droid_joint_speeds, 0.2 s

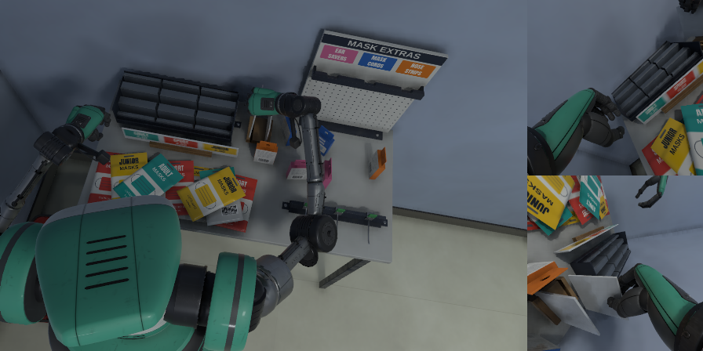R joints 62 38 -32 77 86 -76 -92, 644 -201 968, 57 10 -81, -17 99 0, 0, tips 16 39 124, 20 54 126, 5 51 125, -12 48 122, -28 50 110. L joints 22 39 -6 140 30 -89 24, 470 208 991, 27 1 -96, -95 17 -27, 20, tips 15 -29 124, 21 -64 125, 4 -64 125, -12 -65 122, -28 -67 110. Torso joints 232. Base. Camera -65 -170 2043, 41 -7 -91, 12 -98 13

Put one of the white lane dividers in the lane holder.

[0.48, -0.02, -0.12, -0.01, 0.07, -0.23, 0.32, 1.00, 0.000, 0.000, 0.000, 0.000, 0.000, 0.000, 0.000, 0.000, 0.000, 0.000, 0.000, 0.000, 0.000, 0.000, 0.000, -0.01, 0.00, 0.00, 0.00, 0.00, 0.01, 0.00, 0.80, 0.000, 0.000, 0.000, 0.000, 0.000, 0.000, 0.000, 0.000, 0.000, 0.000, 0.000, 0.000, 0.000, 0.000, 0.000, 0.002, 0.000, 0.000, 0.00]
